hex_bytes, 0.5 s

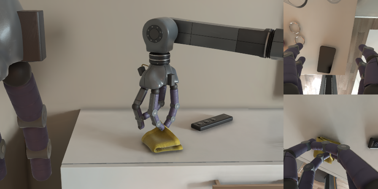R 56 380 969, 2 100 1, 77 -2 63, 0, tips 22 -50 176, 22 -36 149, -22 8 178, -22 -11 177. L -115 169 219, 0 100 0, -5 0 100, 151, tips 22 88 176, 22 -88 176, -22 -88 176, -22 88 176. Camera 444, 0 29 96, 100 -1 0

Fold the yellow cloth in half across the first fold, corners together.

8FD5DD6B476F7C8B40FFF8008008008008008008008008008008008007FF804800800800802000800800800800800800800800800800800800
